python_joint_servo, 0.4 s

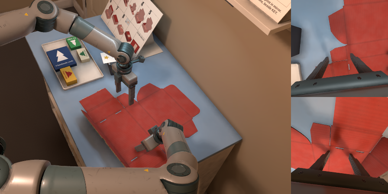R joints 92 45 -125 93 -65 39 -57, 611 -227 779, 1 42 -91, -100 3 0, 80. L joints 88 10 -113 67 -79 64 -128, 696 19 796, -1 -7 -100, -6 -100 7, 90. Torso joints 693. Base. Camera 106 -643 1900, 47 42 -78, 74 -67 8
right.servo_j([1.612, 0.779, -2.190, 1.630, -1.137, 0.683, -1.001])
right.gripper.move(0.080)
left.servo_j([1.534, 0.169, -1.974, 1.173, -1.387, 1.123, -2.238])
left.gripper.move(0.090)
torso.move(0.693)
base.move(0.000, 0.000, 0.000)

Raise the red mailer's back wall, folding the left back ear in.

right.servo_j([1.588, 0.769, -2.190, 1.615, -1.139, 0.669, -1.012])
left.servo_j([1.488, 0.137, -1.978, 1.115, -1.403, 1.103, -2.252])
torso.move(0.692)
